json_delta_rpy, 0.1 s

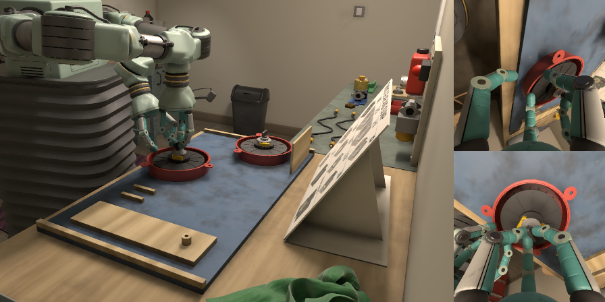R 458 -189 89, 0 0 -100, 2 -100 0, 5, tips 0 -11 145, 11 7 147, -8 1 144. L 385 -138 48, 42 -27 -87, 85 46 27, 49, tips 0 35 145, 27 -15 145, -28 -14 145. Base. Camera 767 -1119 452, -18 91 -37, 98 20 3

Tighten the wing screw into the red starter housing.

{"right": {"position": {"x": 0.2, "y": 0.4, "z": 0.0}, "rotation": {"roll": 0.0, "pitch": -0.2, "yaw": -12.5}, "grip": 0.00}, "left": {"index": {"index_x": 1.1, "index_y": -0.4, "index_z": 0.5}}}
